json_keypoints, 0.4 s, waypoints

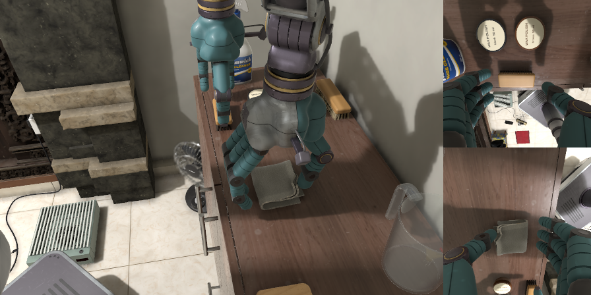R 570 -481 56, -3 3 -100, -71 70 4, 107, tips 0 -69 232, 37 67 235, 0 66 235, -37 67 235. L 739 -216 75, 0 1 -100, -74 -67 0, 131, tips 0 81 232, 37 -78 235, 0 -78 235, -37 -78 234. Camera 97 -714 631, 58 46 -67, 59 -81 -4
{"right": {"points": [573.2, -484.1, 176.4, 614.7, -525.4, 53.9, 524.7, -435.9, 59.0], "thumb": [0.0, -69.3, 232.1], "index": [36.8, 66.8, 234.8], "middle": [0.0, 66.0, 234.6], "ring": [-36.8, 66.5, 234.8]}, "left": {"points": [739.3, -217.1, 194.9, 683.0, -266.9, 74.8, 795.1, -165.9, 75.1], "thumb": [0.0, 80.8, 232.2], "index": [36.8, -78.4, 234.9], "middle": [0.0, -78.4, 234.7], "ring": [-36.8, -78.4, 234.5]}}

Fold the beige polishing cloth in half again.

{"right": {"points": [576.2, -480.5, 176.0, 612.5, -516.6, 53.8, 533.1, -437.6, 58.4], "thumb": [0.0, -61.6, 232.1], "index": [36.9, 58.8, 234.8], "middle": [0.0, 58.0, 234.6], "ring": [-36.9, 58.5, 234.8]}, "left": {"points": [739.5, -217.1, 194.9, 682.8, -267.1, 74.8, 795.4, -165.5, 75.1], "thumb": [0.0, 81.3, 232.2], "index": [36.9, -78.8, 234.9], "middle": [0.0, -78.8, 234.7], "ring": [-36.9, -78.8, 234.5]}}
